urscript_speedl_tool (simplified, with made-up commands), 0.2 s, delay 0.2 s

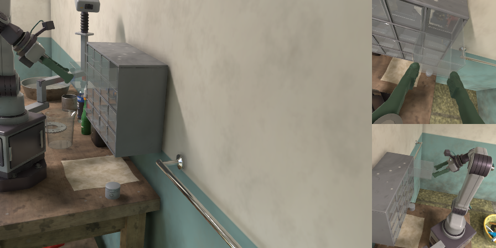R -327 280 1092, 69 63 34, 45 0 -90, 55. Camera 703, 3 34 94, 100 -10 0

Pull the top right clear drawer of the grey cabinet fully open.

speedl(in_tool([0.000, 0.000, 0.000, 0.00, 0.00, 0.00]), a=5)
rq_move(61)
